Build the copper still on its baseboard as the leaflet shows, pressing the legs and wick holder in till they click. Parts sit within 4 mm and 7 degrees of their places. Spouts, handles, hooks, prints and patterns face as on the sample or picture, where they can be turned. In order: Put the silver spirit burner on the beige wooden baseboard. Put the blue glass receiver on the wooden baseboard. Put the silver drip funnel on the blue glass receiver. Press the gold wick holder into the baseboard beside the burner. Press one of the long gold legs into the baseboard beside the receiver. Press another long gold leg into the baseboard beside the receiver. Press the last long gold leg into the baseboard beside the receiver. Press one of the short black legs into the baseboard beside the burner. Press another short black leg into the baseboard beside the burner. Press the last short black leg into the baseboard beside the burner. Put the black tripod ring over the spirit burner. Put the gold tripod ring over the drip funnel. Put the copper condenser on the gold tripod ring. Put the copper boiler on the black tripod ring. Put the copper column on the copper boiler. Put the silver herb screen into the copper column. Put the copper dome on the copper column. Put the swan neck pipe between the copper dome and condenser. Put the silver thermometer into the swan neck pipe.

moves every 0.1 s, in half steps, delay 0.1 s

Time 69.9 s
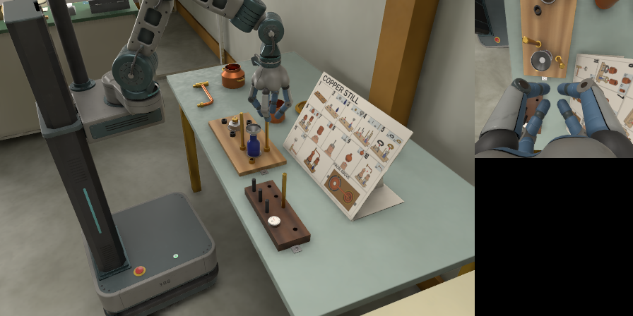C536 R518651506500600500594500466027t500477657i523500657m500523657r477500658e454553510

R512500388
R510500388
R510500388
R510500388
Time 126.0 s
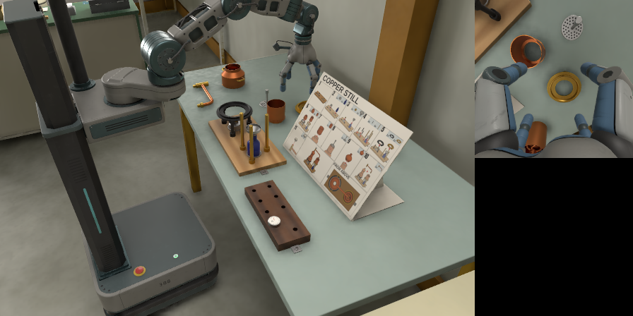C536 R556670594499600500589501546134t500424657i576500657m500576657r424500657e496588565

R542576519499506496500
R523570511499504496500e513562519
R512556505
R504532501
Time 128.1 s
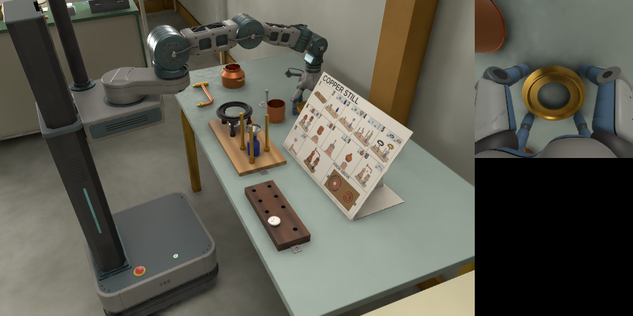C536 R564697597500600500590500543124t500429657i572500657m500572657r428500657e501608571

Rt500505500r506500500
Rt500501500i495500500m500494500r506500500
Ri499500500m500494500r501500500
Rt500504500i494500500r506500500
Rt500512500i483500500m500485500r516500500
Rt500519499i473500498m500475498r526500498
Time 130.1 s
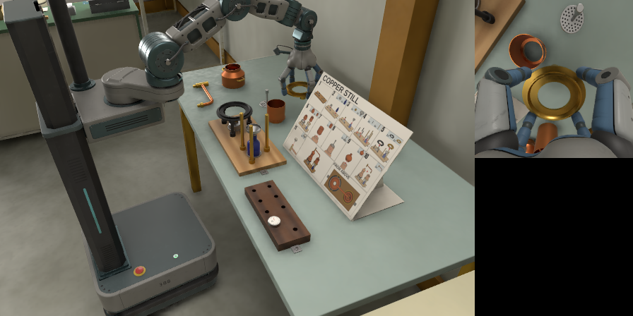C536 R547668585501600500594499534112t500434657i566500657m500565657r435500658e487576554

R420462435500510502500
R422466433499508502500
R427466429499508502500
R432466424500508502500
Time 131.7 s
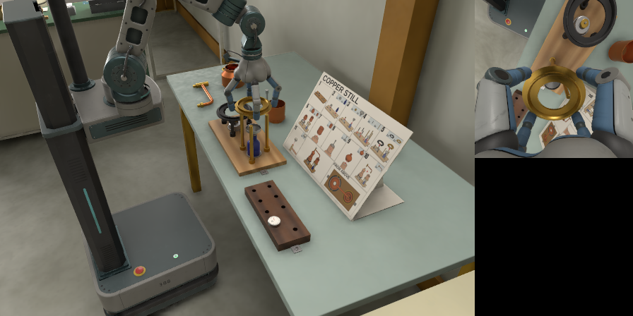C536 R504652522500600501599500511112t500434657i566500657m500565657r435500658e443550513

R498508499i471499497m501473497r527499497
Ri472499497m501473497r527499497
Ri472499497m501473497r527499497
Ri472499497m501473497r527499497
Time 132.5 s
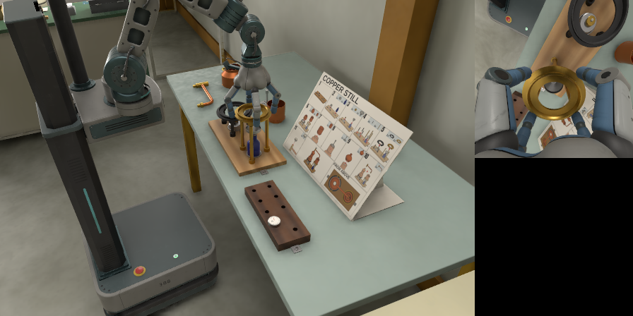C536 R504656521500600500599500514112t500434657i566500657m500565657r435500658e445550514

R500510500i472499497m501473497r527499497
R500510500i472499497m501473497r527499497
R498508500i472499497m501473497r528499497
Ri472499497m501473497r527499497
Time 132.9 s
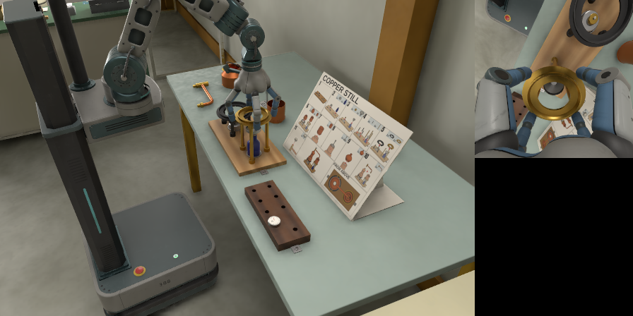C536 R504659521501600500599500513112t500434657i566500657m500565657r435500658e446551514

Ri472499497m501473497r527499497
Ri472499497m501472497r527499497
R500500502t500514500i479499499m501479499r521499499
Rt500505500i493500500m500493500r507500500
Rt500499500i501500500m500501500r499500500
Rt500497500i503500500m500503500r497500500
Rt500495500i505500500m500505500r495500500
R500500500500498500500t500490500i510500500m500510500r490500500
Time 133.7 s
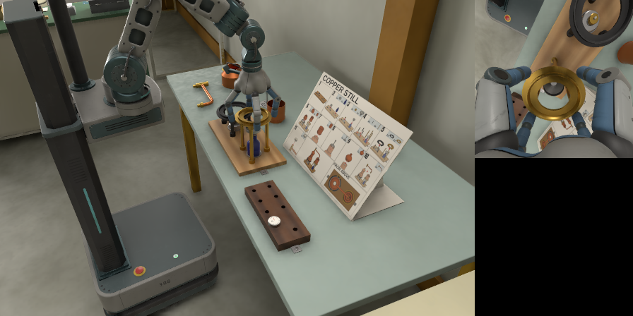C536 R504659521500600500599500514117t500432657i568500657m500568657r432500658e446551514

Rt500492500i508500500m500508500
Rt500496500i505500500m500505500r495500500
Ri501500500
hold
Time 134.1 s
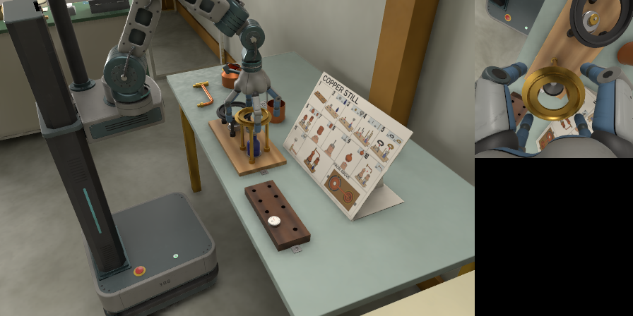C536 R504659521500600500599500514133t500424657i576500657m500576658r424500658e446551514

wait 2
R500468500t500513500i488500500m500488500r511500500
R502438508
R515434537500502500500t500513500i488500500m500488500r511500500
R530452571500504500500i495500500m500496500r509500500
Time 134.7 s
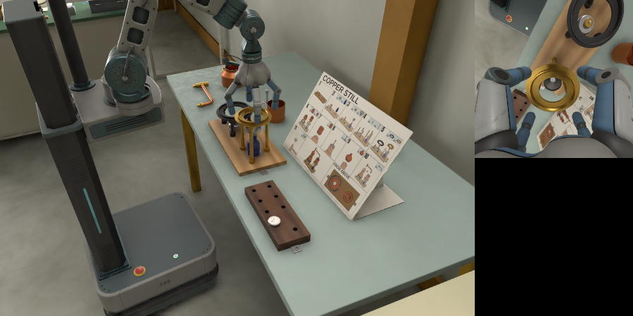C536 R505649524501600500599499514110t500437657i565500657m500565658r433500658e443549515

R542476595500506500500i495500500m500495500r504500500
R541496601500506500500r505500500e545516542
R542508603502506500500t500504500i494500500m500494500r505500500
R542512603502506500500t500501500i498500500m500498500r502500500
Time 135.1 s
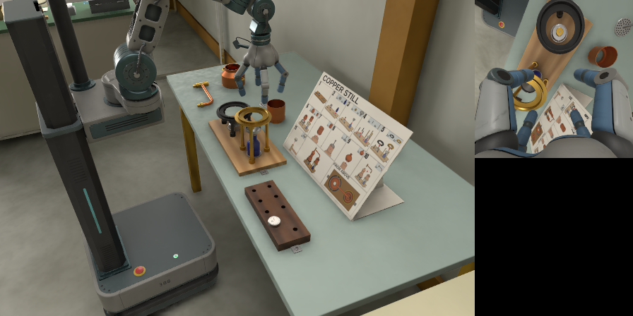C536 R514646545501600500600499509102t500440657i561500657m500561658r439500658e452551524

R544514605
R542514603501504498500
R541512601501506498500
R541512601501506498500
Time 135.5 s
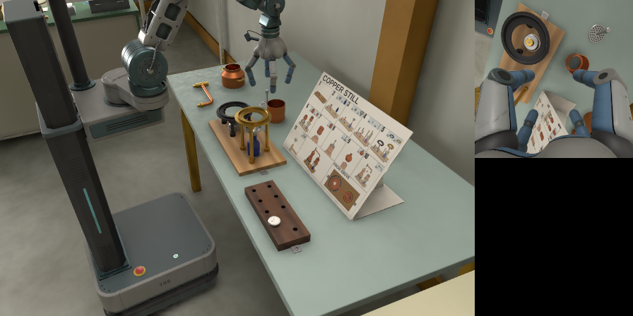C536 R523649567501600501600499505100t500440657i559500657m500560658r440500658e463556537

R543514603501506498500
R543514603501506498500
R542512603500506500500e546542571
R542512603500504500500e544546572
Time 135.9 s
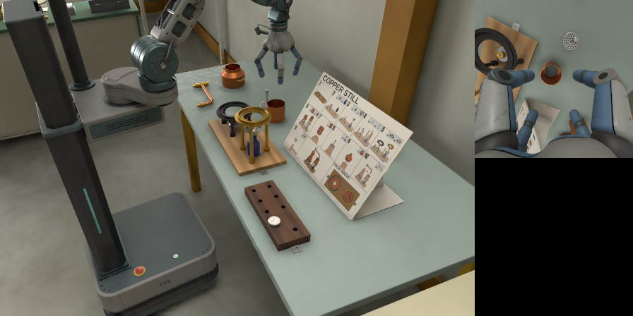C536 R532652589501600501600499501100t500440657i559500657m500560658r440500658e474563552

R541514601501504498500
R541514601501506498500
R542514603501506498500
R543512603501506498500
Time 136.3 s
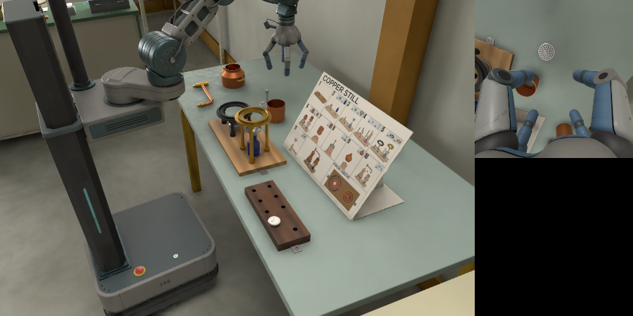C536 R541655611501600501600499497100t500440657i559500657m500560658r440500658e483574569

R540512597
R538512588501504498500
R530510573501504498500
R524506556
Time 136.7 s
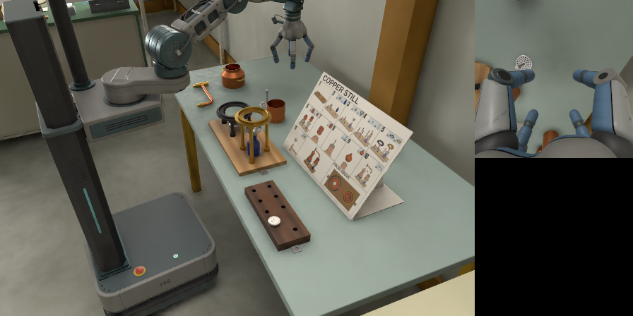C536 R549657630502600501600499493100t500440657i559500657m500560658r440500658e490585586

R514502532
R505502511500502498500
hold
hold
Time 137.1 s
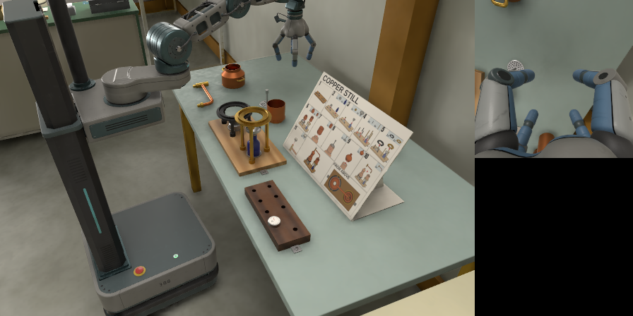C536 R550658634502600501600498492100t500440657i559500657m500560658r440500658e491589591

B500500499
B504500492
B511500478
R505502497 B518499462
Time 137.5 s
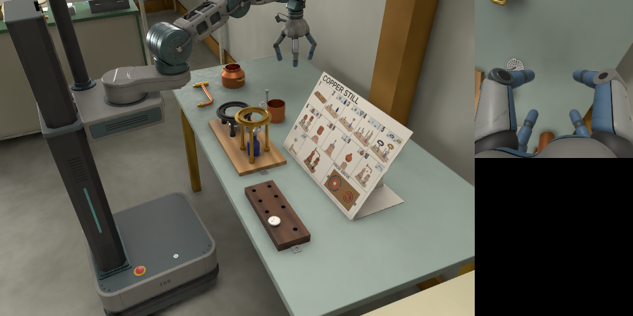C536 R554657631503600501599497490100t500440657i559500657m500560658r440500658e493589589

R505502495 B525499448
R503500495 B530498439
R502500500 B533498433
B534498431
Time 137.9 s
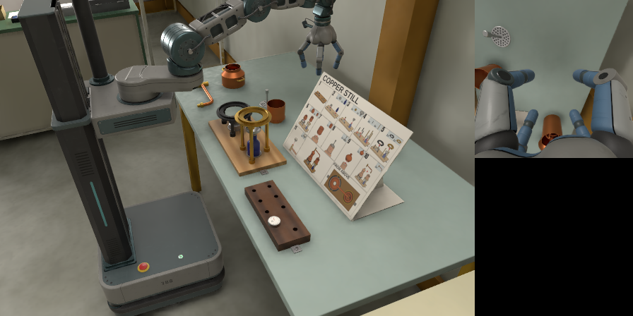C536 R580658602503600501596497472100t500440657i559500657m500560658r440500658e512589573

B533498433
B531498436
B528498443
B523499455
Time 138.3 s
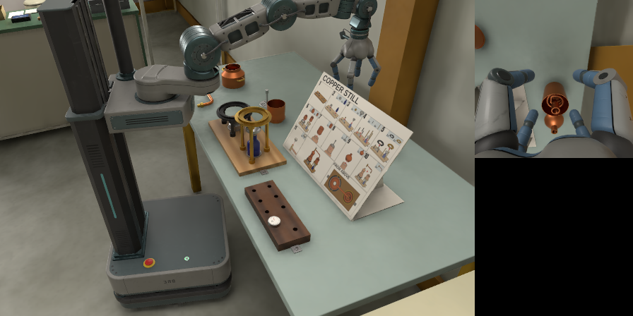C536 R602658567503600500588498453100t500440657i559500657m500560658r440500658e529589552

B516499469
R497498505 B508500484
R498498507
R497498505
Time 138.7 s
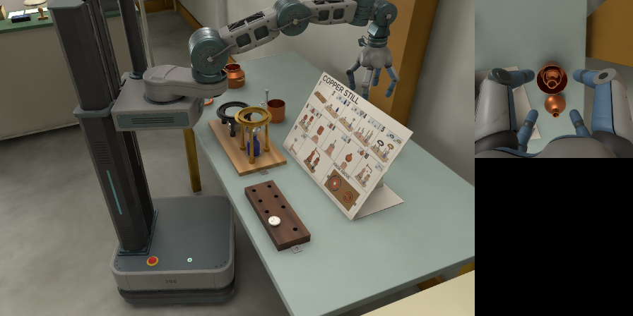C536 R607658556503600500585498448100t500440657i559500657m500560658r440500658e534589545

hold
hold
hold
R500500500
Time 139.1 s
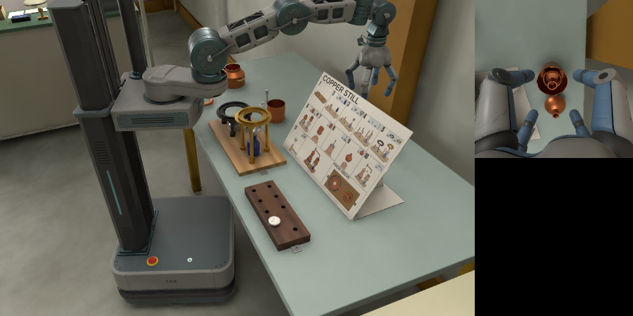C536 R606658557503600500585498448100t500440657i559500657m500560658r440500658e533589546

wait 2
R500512498
R499526496
R499530496
R498524499
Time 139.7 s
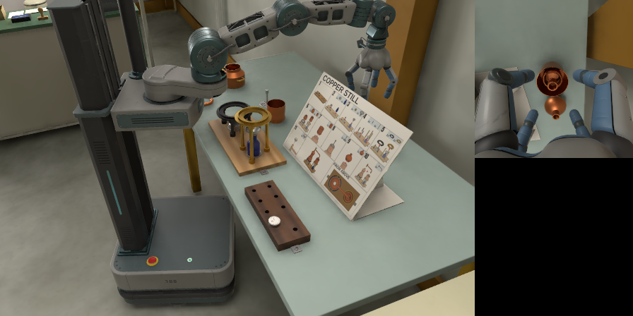C536 R606661556503600500585498448100t500440657i559500657m500560658r440500658e534590545

R498514500
hold
hold
hold
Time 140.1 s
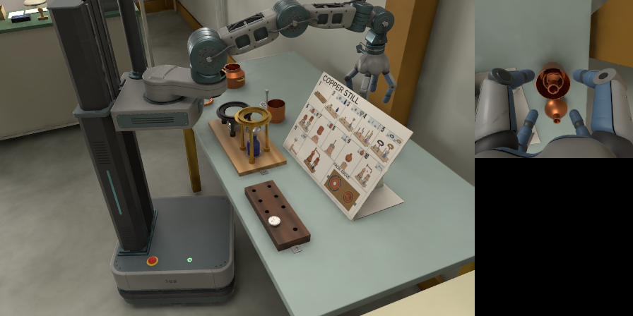C536 R606664556503600500585498448100t500440657i559500657m500560658r440500658e533590545

R500526500
R500552500
R500566500500502500500
R502564500
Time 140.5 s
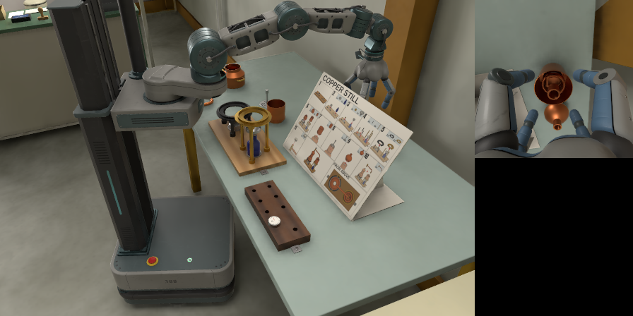C536 R606673556503600500585498447100t500440657i559500657m500560658r440500658e534594545

R502552500
R500538500
R498520500
R500506500
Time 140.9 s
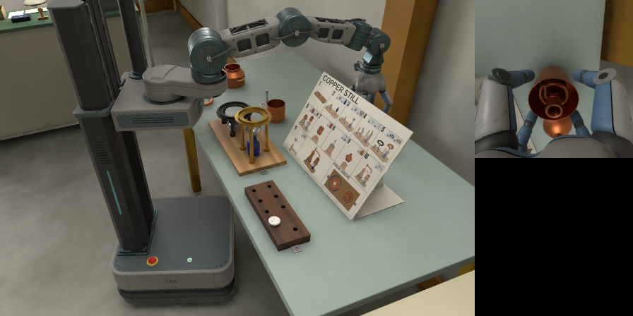C536 R606681556503600500585498447100t500440657i559500657m500560658r440500658e535598545

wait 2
Rt500505500i495500500m500495500r505500500
hold
Rt500505500i495500500
Rt500505500i495500500m500495500r505500500
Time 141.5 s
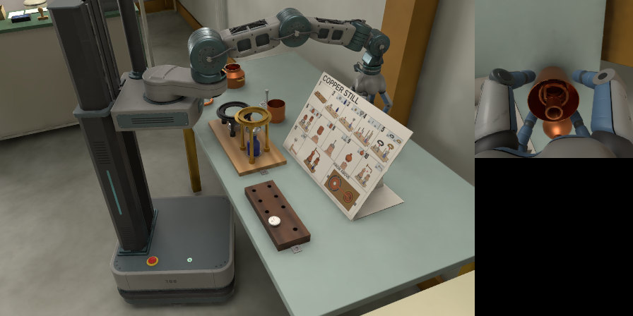C536 R606682556503600500585497447092t500445657i555500657m500556658r444500658e535598545

Rt500505500i495500500m500495500r505500500
Rt500505500i495500500m500495500r505500500
Rt500500501i495500500m500495500r505500500
R500500500t500499500i495500500m500495500r505500500
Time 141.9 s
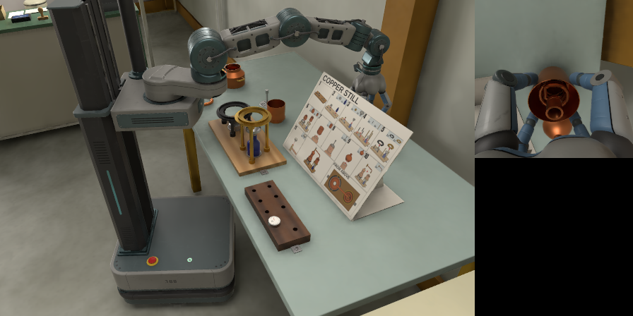C536 R606682556503600500585497447082t500449657i550500657m500550658r449500658e535598545

Rt500504499i495500499m500494499r506500499
Rt500511498i485500497m500485497r515500497
Rt500517496i475500493m500475493r525500493
Rt500517496i473500493m500473493r527500493
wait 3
R498472500500494500500e493488496
R494446499500488500500e487474491
R492434500500478500500
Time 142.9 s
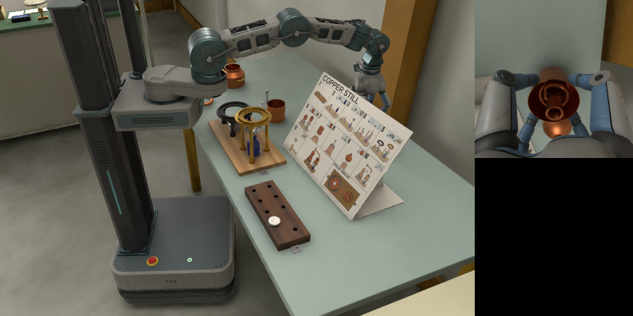C536 R606677556503600500587497451080t500450657i549500657m500549657r450500657e534595544

R485440499500468500500
R486446501500462500500
R484446500500460500500
R484448500498460500500
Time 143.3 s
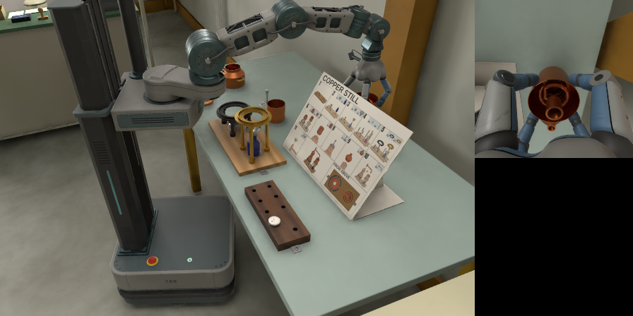C536 R603667556503600501596497472080t500450657i549500657m500549657r450500657e531588542

R482450502499462502500
R482450500499462502500
R484450500500462500500
R482450500500462500500
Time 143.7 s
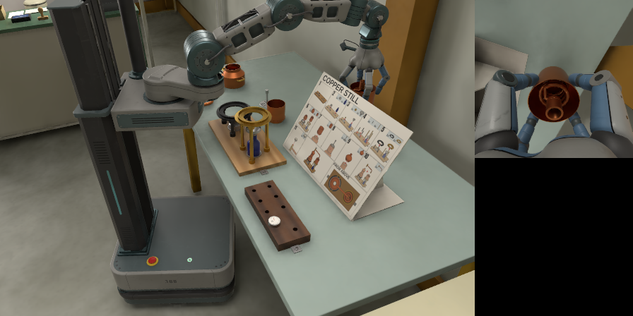C536 R600657556502600500600498501080t500450657i549500657m500549657r450500657e527582541

R482450500500462502500
R482452502499462502500
R484452502498462500500e485486497
R482450500500462500500
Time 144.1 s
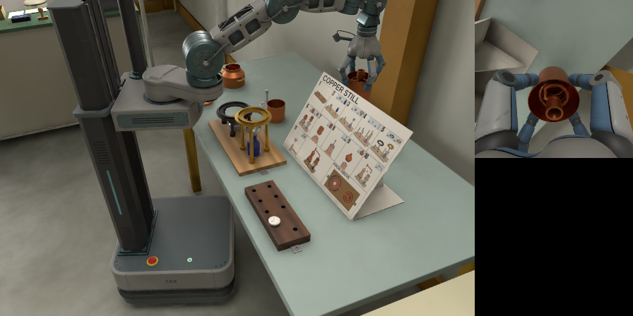C536 R596647557501600500596498529080t500450657i549500657m500549657r450500657e524577540

R481448498500462500500
R482450500500462500500
R483452504500462500500i474501493m500474493r526501493
R482450500500462498500i474501493r526501493
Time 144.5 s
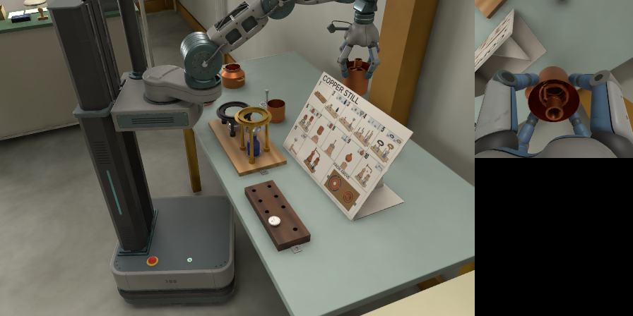C536 R592637557502600501583498555080t500450657i549500657m500549657r450500657e521573539

R482450500501462496500i474501493r526501493
R480450501501462494500i474501493r526501493
R482452500499464496500i474502493r526502493
R487462499499472502500i474502493r526502493
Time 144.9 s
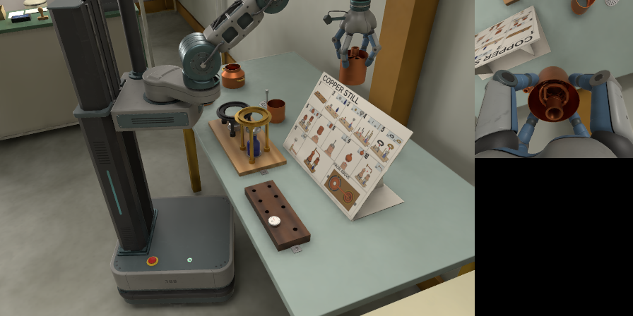C536 R588627557505600502564496577080t500450657i549500657m500549657r450500657e516569537

R494470499498478509500i474502493r526502493
R495480503497484513500i474502493r526502493
R495482503498488511500i474502493r526502493
R498484500498490509500i474502493r526502493e511486555
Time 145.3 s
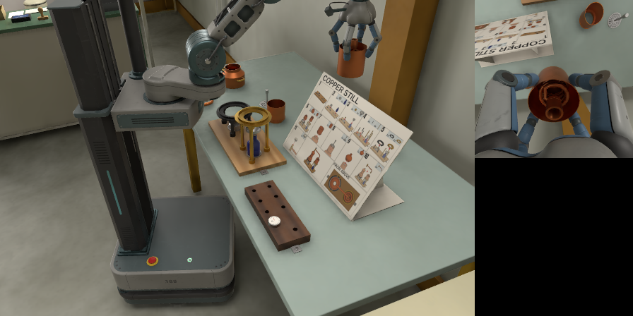C536 R587622557498600501552500586080t500450657i549500657m500549657r450500657e518561544

R496480499498488507500i474502493r526502493e503490563
R488468501500480502500i474502493r526502493e486486561
R482454502501470498500i474502493r526502493e476484553
R484444500503464495500i474502493r526502493e477488534
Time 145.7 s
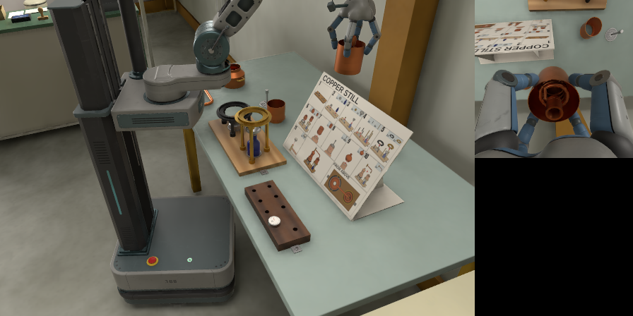C536 R584618557495600500539502592080t500450657i549500657m500549657r450500657e514558557

R488446501503462495500i474502493r526502493e479490515
R485450497503462495500i474502493r526502493
R483456498501466498500i474502493r526502493
R487472499500480500500i474502493r526502493
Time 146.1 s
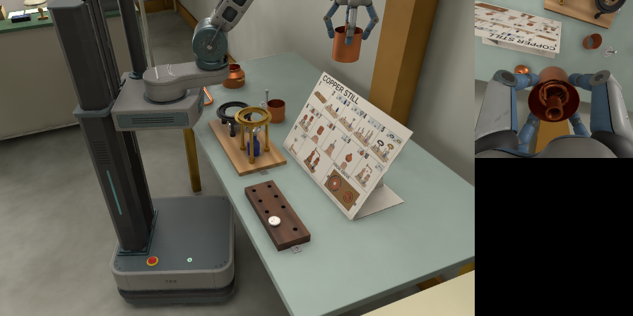C536 R581607558499600501512499599080t500450657i549500657m500549657r450500657e511555559

Ri474502493r526502493
Ri474502493r526502493
Ri474502493r526502493
Ri474503493r526503493 B499500500
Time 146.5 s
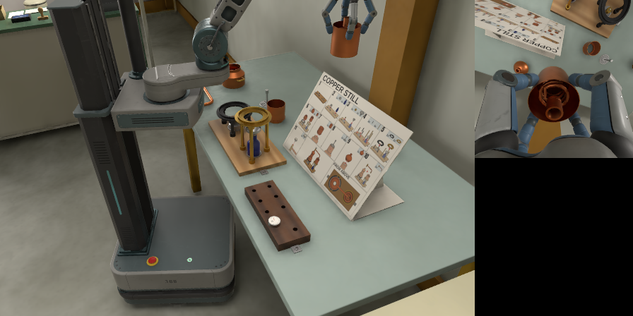C536 R580605558498600501507499600080t500450657i549500657m500549657r450500657e511555558

Ri474503493r526503493 B493500495
Ri474503493r526503493 B481500485
Ri474503493r526503493 B467501473
R493492496i474503493r526503493 B455501464
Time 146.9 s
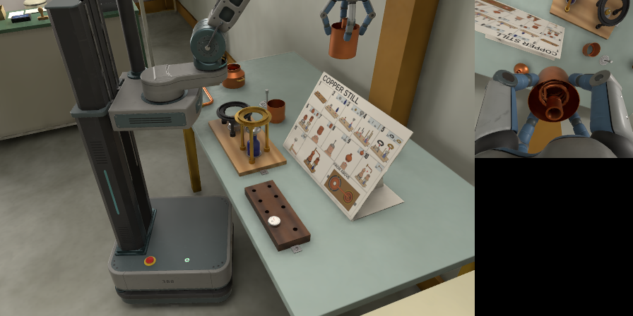C536 R575605553498600501510499600080t500450657i549500657m500549657r450500657e503555554

Ri474503493r526503493 B447502458
R498496500i474503493r526503493 B442502454
Ri474503493r526503493 B440503453
Ri474503493r526503493 B442502454
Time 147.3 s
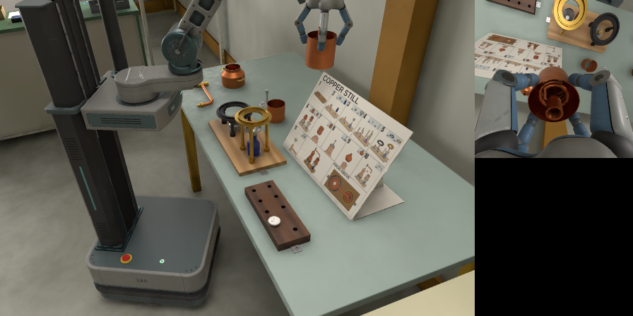C536 R550605532499600501523499597080t500450657i549500657m500549657r450500657e478555544

Ri474503493r526503493 B447502458
Ri474503493r526503493 B454502465
Ri474503493r526503493 B465501472
Ri474503493r526503493 B478501484
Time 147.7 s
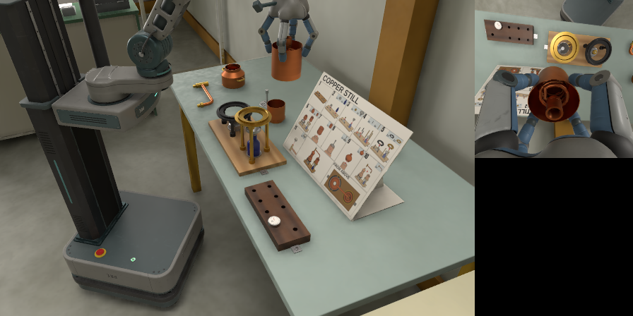C536 R524605517499600502535499594080t500450657i549500657m500549657r450500657e457555538

R503500503t500516497i474503493r526503493 B491500494
R503500503i474503493r526503493
Ri474503493r526503493
Ri474503493r526504493
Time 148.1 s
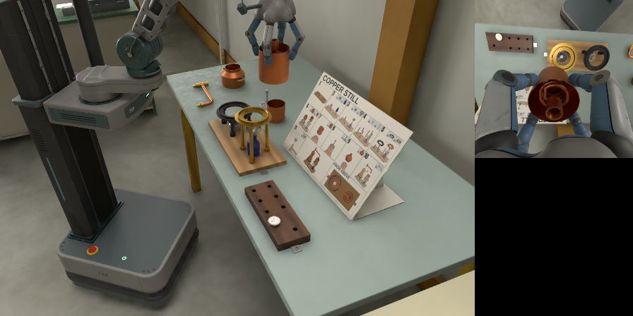C536 R520605516499600501537499593080t500450657i549500657m500549657r450500657e454555538

Ri474504493r526504493
Ri474504493r526504493
Ri474504493r526504493
Ri474504493r526504493
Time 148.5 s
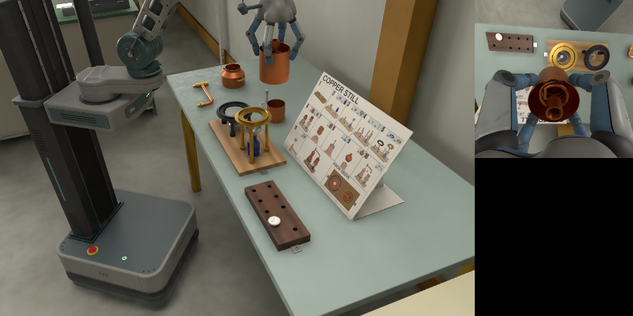C536 R520605516499600501537499593080t500450657i549500657m500549657r450500657e454555538

Ri474504493r526504493
Ri474504493r526504493
Ri474504493r526504493
R496500501499496496500i474504493r526504493
R493508504498488492500i474504493r526504493e489492538
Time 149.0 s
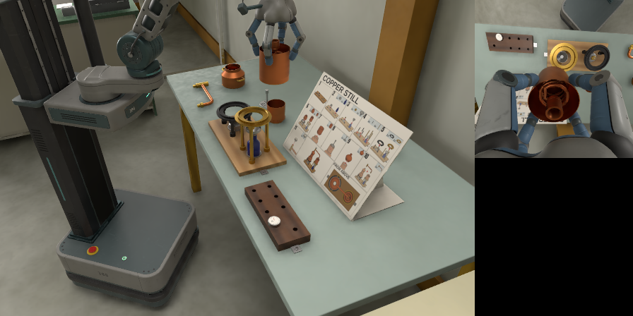C536 R520605516499600501537499593080t500450657i549500657m500549657r450500657e454555538

R489512505495484489500i474504493r526504493e505508571
R486518510493482487500i474504493r526504493e516530583
R478528510494478493500i474504493r526504493
R470534505497470503500i474504493r526504493
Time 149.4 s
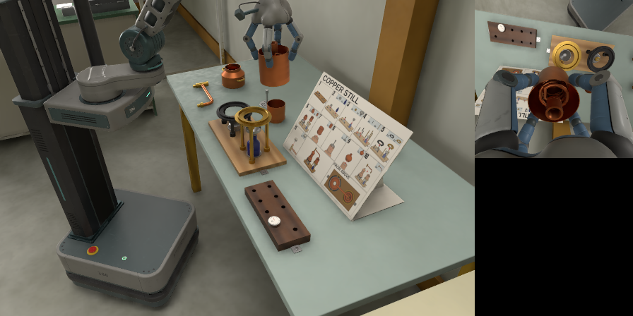C536 R519608517508600500525498597080t500450657i549500657m500549657r450500657e456560552

R472536505498464509500i474504493r526504493
R475538508498464509500i474504493r526504493
R474538512500464508500i474504493m500473492r526504493e486518520
R473536509502464508500i474504493r526504493e477518514
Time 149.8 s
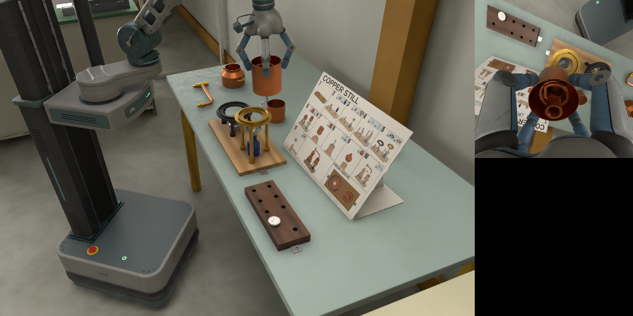C536 R513616518503600500499500600080t500450657i549500657m500549657r450500657e454564557

R473534507502464508500i474504493r526504493
R475536508501464504500t500515497i474504493r526504493
R478538510500464502500i474504493r526504493
R478536510500464500500i474504493r526504493
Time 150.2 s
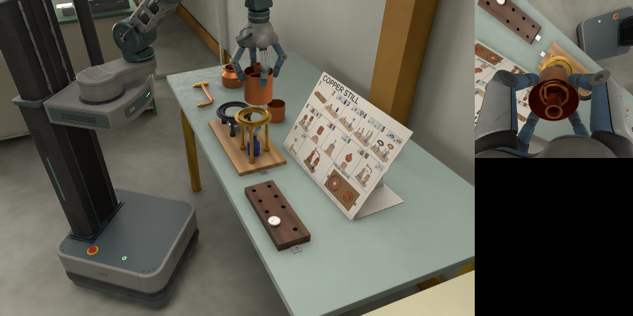C536 R508625520498600502472498596080t500450657i549500657m500549657r450500657e450569559

R481538505500466500500i474504493r526504493
R486542503500472500500i474504493r526504493
R492532502500482500500i474504493r526504493
R496514501i474504493r526504493e488512493
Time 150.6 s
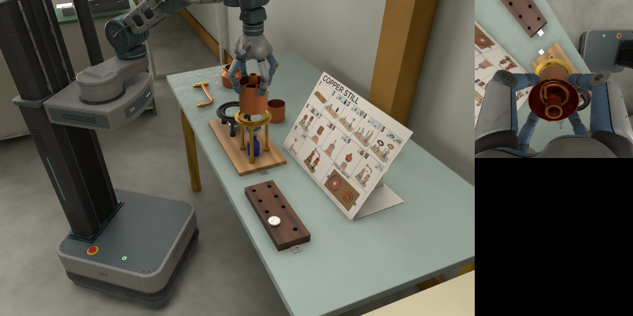C536 R504634521498600501451498587080t500450657i549500657m500549657r450500657e447577561

Ri474504493r526504493
Ri474504493r526504493
Ri474504493r526504493
R500500502i474504493r526504493
